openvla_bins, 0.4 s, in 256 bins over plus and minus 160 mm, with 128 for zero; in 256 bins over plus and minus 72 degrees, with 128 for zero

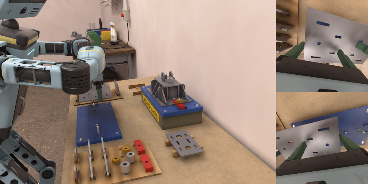R -194 7 1186, 3 88 48, 25 46 -85, 110. L -274 -38 1338, 10 98 17, 24 14 -96, 110. Base. Camera 536, -7 -94 -33

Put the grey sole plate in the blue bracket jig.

128 128 128 128 128 128 255 128 128 128 128 128 128 255 116 94 128
